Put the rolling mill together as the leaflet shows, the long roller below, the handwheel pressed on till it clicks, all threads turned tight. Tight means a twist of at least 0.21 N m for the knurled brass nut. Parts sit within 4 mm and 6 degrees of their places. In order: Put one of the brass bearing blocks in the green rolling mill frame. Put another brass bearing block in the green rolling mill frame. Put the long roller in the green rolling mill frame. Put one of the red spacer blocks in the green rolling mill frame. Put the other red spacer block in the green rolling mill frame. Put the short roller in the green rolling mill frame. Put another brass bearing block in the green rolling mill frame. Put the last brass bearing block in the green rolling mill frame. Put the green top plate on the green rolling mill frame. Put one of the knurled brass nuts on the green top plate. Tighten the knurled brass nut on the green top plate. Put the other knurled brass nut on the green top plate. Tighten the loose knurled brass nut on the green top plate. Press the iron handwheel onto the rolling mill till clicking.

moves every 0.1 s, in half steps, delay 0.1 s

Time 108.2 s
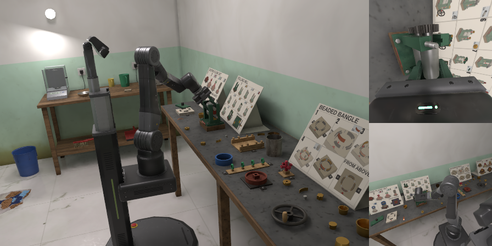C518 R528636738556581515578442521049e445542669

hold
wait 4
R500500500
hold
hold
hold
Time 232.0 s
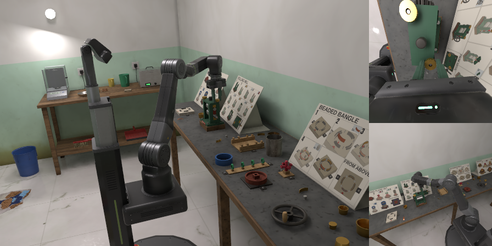C518 R535623728500600499595500530029e477558657

R498496499501604498500
R498496499501604498500
R499496497500604500500
R499496497501604498500
R499496497501604498500
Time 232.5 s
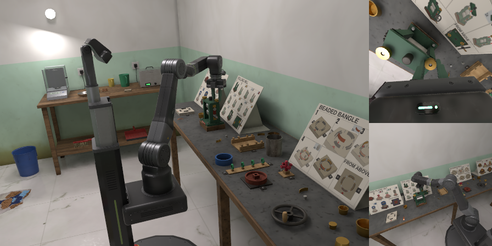C518 R535623728500600500573500432029e477558657

R498496499500604500500
R498496499500604500500
R498496499500604500500
R498496499500604500500
R498496499501604498500
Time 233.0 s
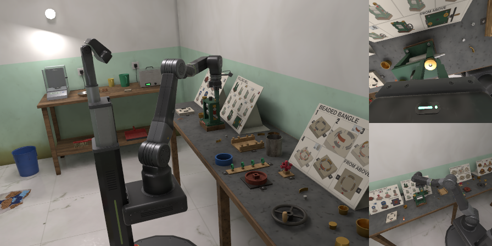C518 R535623728500600500486500401029e477558657

R498496499500604500500
R498496499500604500500
R499496497500606500500
R499496497501606498500
R499496497501606498500
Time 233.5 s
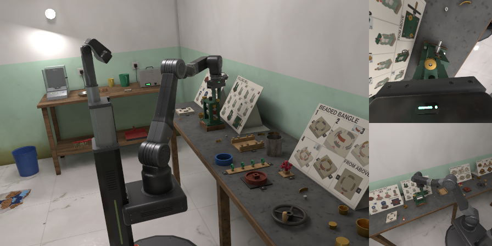C518 R535623728500600500411500454028e477558657

R499496497500608500500
R499498497500600500500
R499498497500564500500
hold
R497498496500506500500
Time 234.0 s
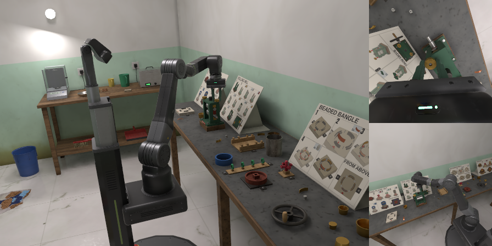C518 R535623728500600500404500527029e477558657

hold
hold
R497498496500502500514
hold
hold
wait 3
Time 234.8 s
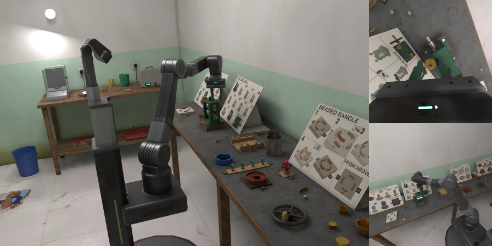C518 R535623728500600500404500527042e477558657

hold
hold
R501472494
R502448487498496499496
R503448466498486499500
R507466445496476500500
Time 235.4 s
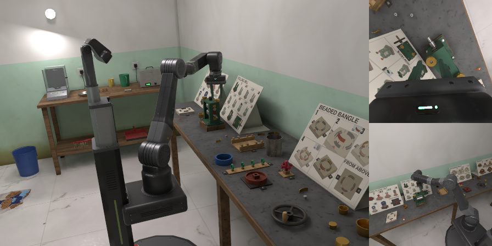C518 R536616727500600499403500525042e476558656

R509484436494474499500
R507496439494474499500
R506502443494474499500
R507504444494476499500
R509506436493472501500
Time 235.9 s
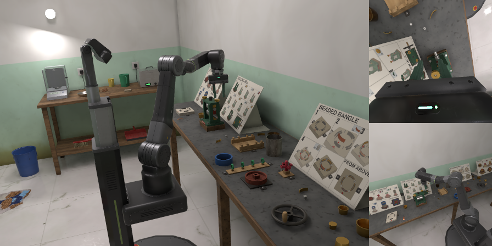C518 R538614710502600494400501500038e474552646

R512508421493466501500
R512508412493462501500
R510510411490462502500
R512510412490462502500
R513508413489462504500
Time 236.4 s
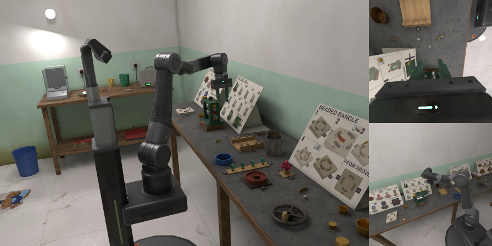C518 R541617688503599487406499466038e471547635

R513508413489462504500
R513510413489462504500
R512508412491462505500
R512508412490462506500
R512510412490462506500
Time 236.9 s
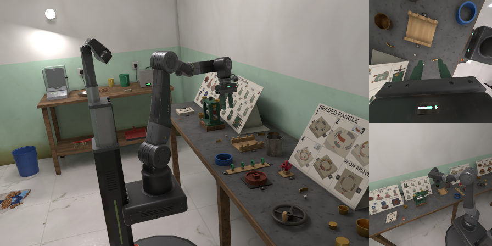C518 R545619668504598481421492439038e468545627

R512510412488464505500
R512508412488464505500
R513508413489462508500
R513510415489462508500
R513510415489464508500
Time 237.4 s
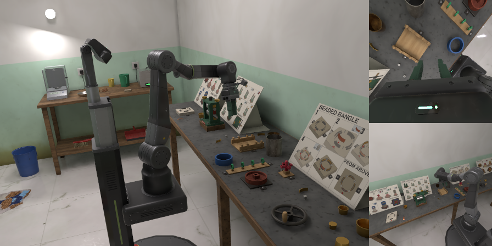C518 R548623642506596473451479415038e465543618

R511510414488464510500
R512508412488464510500
R513510413488464510500
R512510417488464510500
R510508429489470508500
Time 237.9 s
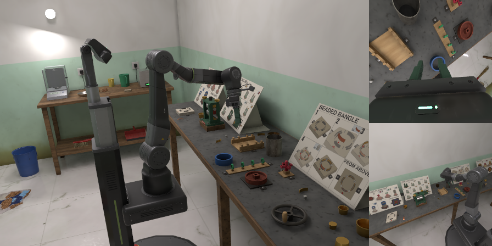C518 R551625621507594467480469407038e464542614

R507504439490474506500
R508504446492478507500
R508506446492478507500
R511508436491472509500
R511508423488468512500
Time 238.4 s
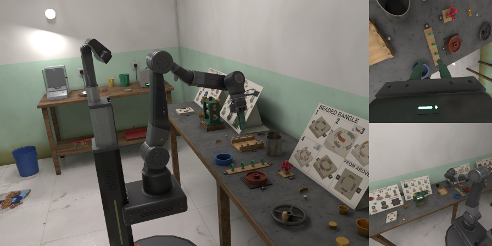C518 R554627603509592461509460409038e464542611

R511508414487466514500
R513510415489466514500
R513510415489466514500
R513510415486466515500
R511508414486466515500
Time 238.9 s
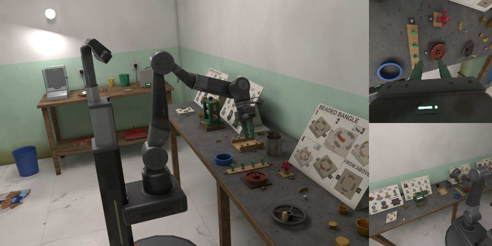C518 R558630581510588454542455421038e468543609

R513508415486466515500
R513508415488466516500
R513510415488468516500
R513510415487468518500
R513510415485468517500
